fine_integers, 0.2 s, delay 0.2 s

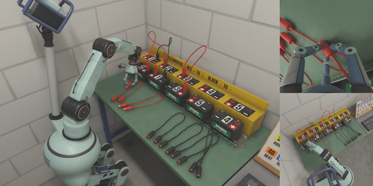R 434 173 31, -36 -8 -93, 91 21 -37, 24, tips 0 -20 146, 17 9 146, -17 9 146. Base. Camera -265 -962 949, 46 65 -61, 79 -61 -5
43383,17319,3110,-17944,-22442,4252,2365,0,-2045,14576,1714,948,14588,-1709,925,14569,0,0,0

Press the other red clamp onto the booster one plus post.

43549,17359,3301,-18005,-22515,4118,797,0,-688,13931,91,43,13673,-87,19,13651,15,0,-1
